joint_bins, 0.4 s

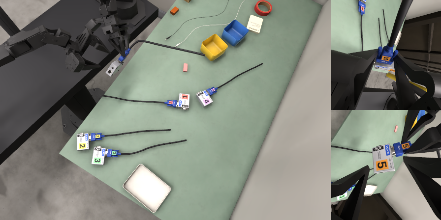R joints 73 29 57 -25 56 102, 314 100 274, 52 48 -71, 19 74 64, 66. L joints 55 -17 122 -39 31 -69, 346 177 260, 68 -40 -62, 22 -69 69, 30. Camera 732 -132 992, -16 30 -94, 78 63 7

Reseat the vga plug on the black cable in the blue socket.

118 135 132 132 111 121 253 128 128 128 128 128 128 77
